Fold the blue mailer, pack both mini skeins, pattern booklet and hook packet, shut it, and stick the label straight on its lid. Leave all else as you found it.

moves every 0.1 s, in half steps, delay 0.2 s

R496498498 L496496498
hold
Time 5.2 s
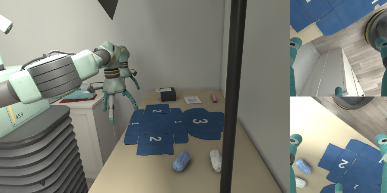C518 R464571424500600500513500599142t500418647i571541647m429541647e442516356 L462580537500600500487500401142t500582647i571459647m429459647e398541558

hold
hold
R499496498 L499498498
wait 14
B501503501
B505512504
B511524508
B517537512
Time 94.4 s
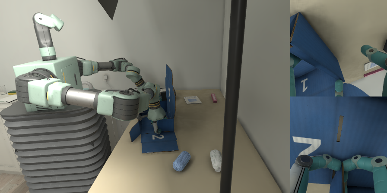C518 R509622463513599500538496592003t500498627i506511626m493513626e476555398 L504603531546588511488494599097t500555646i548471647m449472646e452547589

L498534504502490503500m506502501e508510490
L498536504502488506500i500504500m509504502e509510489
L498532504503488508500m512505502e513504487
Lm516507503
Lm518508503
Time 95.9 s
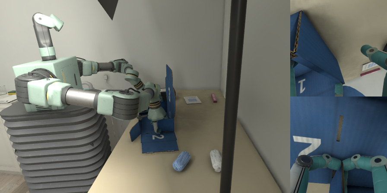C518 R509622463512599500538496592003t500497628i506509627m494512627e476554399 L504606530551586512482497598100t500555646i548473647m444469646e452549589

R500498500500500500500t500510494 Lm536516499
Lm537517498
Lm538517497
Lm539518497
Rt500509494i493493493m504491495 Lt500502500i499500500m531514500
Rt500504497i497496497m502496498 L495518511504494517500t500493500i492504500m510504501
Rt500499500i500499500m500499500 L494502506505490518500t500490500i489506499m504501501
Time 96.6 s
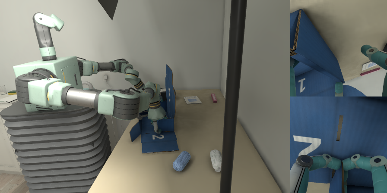C518 R509621463512599500538496593003t500497629i506509628m494512627e476554399 L504606530551585512482497598099t500555646i548473647m445470646e452549589

R497512499500502500500t500498500i501500500m499501500 L494480502502486521500i490506497m503500501
R494528494498504501500t500497500i503501500m497501500 L495458496500486522500t500492498i501500500m503502501
R490530492t500496500i504502500m496502500 L492434491496492527500t500490492m503502501
R487522492t500487504i509503503m490502503 L487410484492504534500t500489490
R484504494t500483507i513504506m486502506 L491414461484516542500t500488489
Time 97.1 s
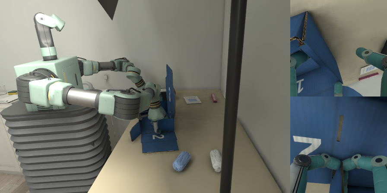C518 R509622463513599499538496592005t500495627i507510626m493513626e476554399 L503603531543589515477495597087t500544645i541475646m446468646e454547588

R481482496t500480508i517503508m484502507 L502436431475524543500t500490493
R479456497t500481509i518503509m487502506 L517468402469526540500
R480432499t500485507i516503508m496498503 L528494386468524535500
R484414501t500500501i500498502m503496500 L531512384468522531500
R486410500i495497499 L531528388470520527500
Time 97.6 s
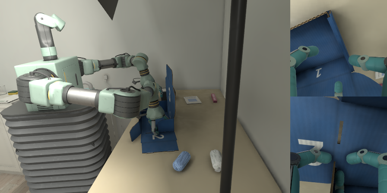C518 R507619463511599499539497592038t500474634i522514633m475516633e476552398 L503591520519598499488503599078t500528633i544474647m446469646e459539583

R487428499t500507498m505497499 L526548409474516522500t500501502i499501500m502501500
Rt500502498i498499498m501499499 L517572436481512515500t500502506i490506499m510506501
Rt500504497i495497496m505497497 L509590463t500510506i497502500m504502500
Rt500502500i497499500m503498500 L503600483t500503500i491505493m509505500
Rt500501499i496498498m504498498 L498594494t500497495i489507487m509506500
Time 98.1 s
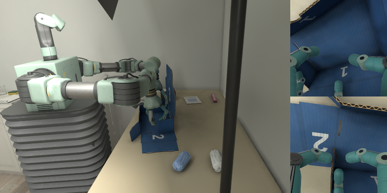C518 R504606463512599499539497592029t500478632i520511633m480511632e477541396 L508599501501598480498520598072t500529637i539477646m451471647e467547570

Rt500504498i491495496m508495496 L497582499500500500500m510506499
Rt500501500i499499500m501499500 L497566499t500496497i491506492m510506494
Rt500503499i496498499m504498499 L497550499i492504497m510506490
Rt500498502i505503503m496503503 L499540498t500501503i497501499m511506487
L496536498t500508508i496502500m510506491
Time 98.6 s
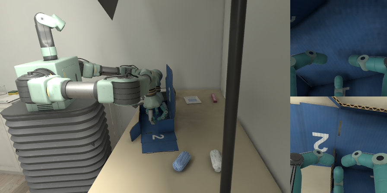C518 R504605463512599498539497592017t500482631i513507630m487507630e477540396 L508616499500598479498521598050t500528633i526485633m464479644e466559568

L497534499t500512508m510506495
R499498498 L496542498t500505504i493504497m504503499
L496548498t500496497i486508492m511506493
Rm499500501 Lt500497501i501500500m502501500
Lt500497502
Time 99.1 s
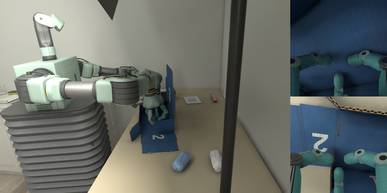C518 R504605463512599498539497592023t500480632i517510632m483510632e477540396 L509620500501598480498520598033t500526631i519489632m477487633e466561567

Lt500498504
Lt500498505
Li501499501
L495536489t500500506
Lt500500507
R501498494 Lt500501507
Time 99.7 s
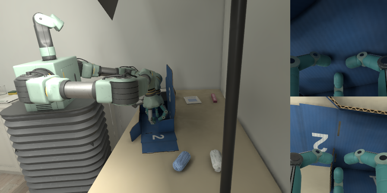C518 R504605463512599498539497592024t500480632i517510632m483510633e477541397 L509621501501599484497516599031t500523629i521488633m479488633e467561566

Lt500501508
R500498493 Lt500502508
Lt500503508
Lt500504508
Lt500504509
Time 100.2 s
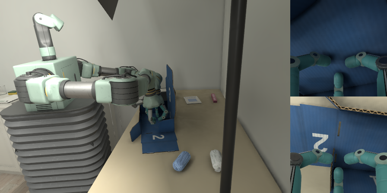C518 R504605462512599498539497592024t500480632i517510632m483510633e477541396 L509620501501599484497516599030t500521630i521488633m479488633e467561566

Lt500505509
Rt500498500i502501500m498501500
R496494501501486497500t500489502i510506501m491506500 Lt500506509
R485490503500468493500t500486504i517510509m484510508 Lt500507510
R473484506501446490500t500480512i518510512m483510512
R465480509498432487500t500482512i513507510m487507510e495512482 Lt500508510
R463478510498424487500i510506507m489506507e494516480
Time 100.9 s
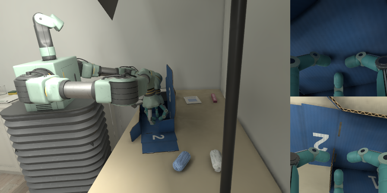C518 R503604462513599499534496594042t500471634i525515635m475514635e477541395 L509620501501599483497517599030t500522631i521488633m479488633e466561566

R462478511497422485500e494516480 Lt500509510
R463478510497422485500t500496501m496502502e493518478
R461478509499422484500t500499499 Lt500509510
R458478509497420485500t500499500i505500500 Lt500510511
R456480510498420487500i509500500
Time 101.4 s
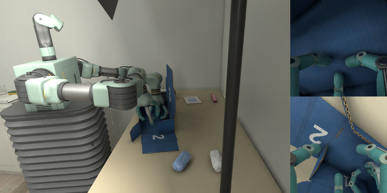C518 R496600465522597507486497599077t500453647i537524647m459524647e476543391 L509620501501599483497517598031t500522631i521488633m479488633e466561566

R456482510497420485500i513502501
R456482510498420487500i516503501 Lt500511511
R458478509497420485500i517504501 Lt500514511
R459480510497420485500i515505501e491526482 Lt500516510
R461478514499422484500i504502500e491526487 Lt500517510
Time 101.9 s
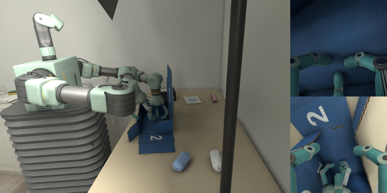C518 R489595467526595518437502578075t500452647i535521646m458524647e474546387 L509620499501598483498517598029t500519632i521488633m479488633e467561565

R463476513499422484500i496500500e491526487 Lt500518510
R463476513497422485500i494499500e493522490 Lt500519510
R463478513497422485500i495499500 Lt500520510
R464488514498424487500 Lt500520510
R466504513498426487500 Lt500521510
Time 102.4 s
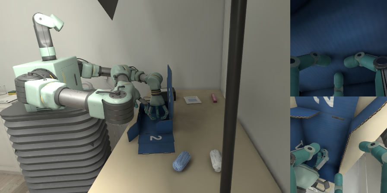C518 R481591470523593530407512535082t500452647i545525647m458524647e472550384 L509620499501598482499518598029t500520632i521488633m479488633e467561565

R473526510498444489500 L491542504
R484546506498466494500 Lt500521510
R493554490501482497500 Lt500521510
R500552471500488500500 Lt500522510
R513536443500480500500
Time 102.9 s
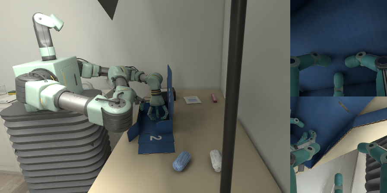C518 R474592472515592537402520491081t500452647i542524647m458524647e471557383 L509620498501598482499518598030t500522632i521488633m479488633e467561565

R527518422500470500500e449532419 Lt500522510
R541506425500460500500 Lt500522510
R545500441500454500500 Lt500523510
R546496467500452500500
R546496486500450500500
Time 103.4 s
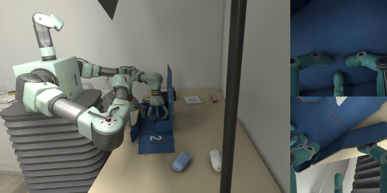C518 R477599461509591539405520477080t500452647i542524647m458524647e463565372 L509620498502598482499518598031t500523632i521488633m479488633e467561565

R550496503500450500500
R554494517500448500500i500499500
R552496535500448500500
R549496552499448498500
R535496571499450498500
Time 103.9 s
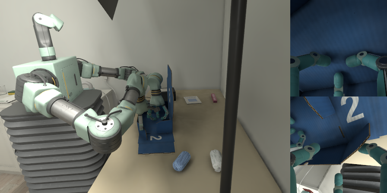C518 R485599458496591541418520447080t500452647i541525647m458524647e463565372 L509620498502598482499518598031t500523631i521488633m479488633e467561565

R516498583499450498500
R491500588500450500500i501498500 Lt500523510
R466500587500450500500 Lt500523509
R449500575500454500500
R440502561500460500500i500498500
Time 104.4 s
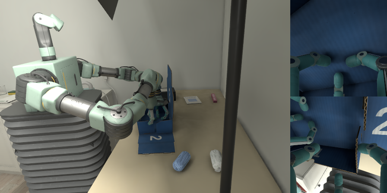C518 R491599470482591536441520422080t500452647i542525647m458524647e471563389 L509620498501598483499518598031t500523631i521488633m479488633e467561565

R452502539500472500500i499498500
R469500523 Lt500522510
hold
Ri498499500
R499500503i497499500
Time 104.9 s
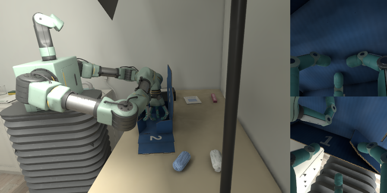C518 R482599480474591531462520410081t500452647i543524647m458524647e474564399 L509620498501598483499517598032t500524631i521488633m479488633e467561565

hold
hold
Ri497499500 Lt500522511
R500500507i497500500
hold
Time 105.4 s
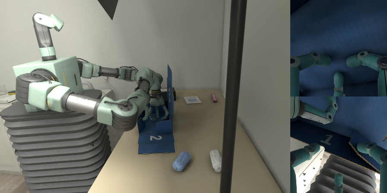C518 R481599480474591531463520409080t500452647i542523647m458524647e474564399 L509620498501598483499517598032t500524631i521488633m479488633e467561565

R499500510
hold
hold
Lt500522511
hold
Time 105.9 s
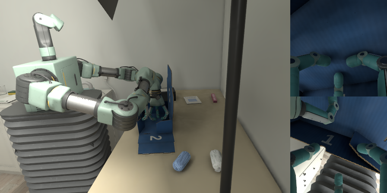C518 R481599481474591531463520409080t500452647i541524647m458524647e474564400 L509620498501598483499517598032t500524631i521488633m479488633e467561565

R501498502t500502500m502499500
R501480502t500510494i500499500m510495492
R502456499t500512490m510494490
R510442479497512499500t500511489m511494487
R522440447497528499500t500509494i497499500m500500502
R536460414493544500500t500505501i489494498m504498501
R545478391492556498500t500501503i488494498m504498501e474480395 Lt500522512
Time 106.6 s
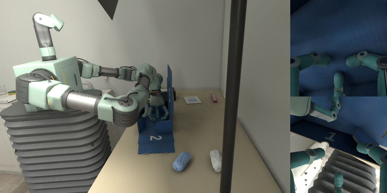C518 R482593480475592531461520410062t500465637i541523647m471517636e475560399 L509620498501598483499517598032t500524631i521488633m479488633e467561565

R549496379490562499500t500493504i499500499m500500498e464486387
R550504376490566499500t500497498i496498490m500500495e458494393
R550510376490566499500t500500495i495497487m500500495e453490392
R550514376490566499500m502499496e450494403 Lt500523511
R548522377489566498500t500502497i498499495
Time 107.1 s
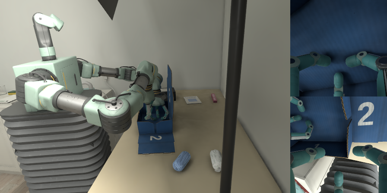C518 R490590458488593534430516431054t500464638i531518641m471517636e470555380 L509620498502598483499517598031t500523632i521488633m479488633e467561565

R548530377489566498500i500500499
R546538378489566498500t500501499
R546546381490566499500t500502499i499499500
R539562400490556499500t500505500i492495496m508495496
R531578424493546500500t500499502i500500499m500500499
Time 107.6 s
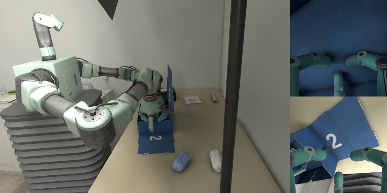C518 R500595433503596529406513468048t500467634i527516633m473516633e460554362 L509620498501598482499518598031t500523632i521488633m479488633e467561565

R519584456494528499500t500500499i502501500m499500500 Lt500523510
R509578482
R503556498i502501501m498501501
Lt500523510
R501512504
